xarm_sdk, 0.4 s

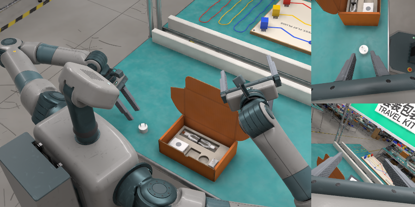R 531 -152 485, 72 67 -19, 69 -63 37, 128. L 401 265 88, 20 -48 -86, -93 -38 0, 46. Base. Camera -292 -707 1317, 45 54 -71, 73 -68 -5
right.set_servo_cartesian([530.6, -152.1, 485.3, 117.7, -65.6, 107.6])
right.set_gripper_position(850)
left.set_servo_cartesian([401.1, 264.8, 88.4, -179.9, -31.2, -67.9])
left.set_gripper_position(304)
base.move(0.0, 0.0, 0.0)

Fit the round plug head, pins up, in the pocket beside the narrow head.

right.set_servo_cartesian([530.5, -152.1, 485.3, 117.5, -65.5, 107.8])
left.set_servo_cartesian([408.4, 240.4, 61.8, -179.9, -31.2, -67.3])
left.set_gripper_position(449)
